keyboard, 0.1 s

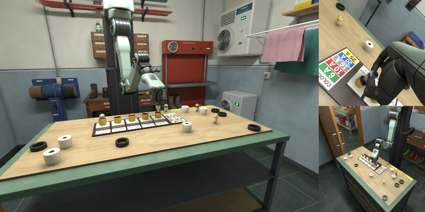R -12 204 735, 0 100 0, 54 0 -84, 8, tips 22 37 128, 24 73 131, 8 54 76, -14 51 68. Base. Camera 300, 0 27 96, 100 2 0

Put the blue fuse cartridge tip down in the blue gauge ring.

> f6 w1 x8
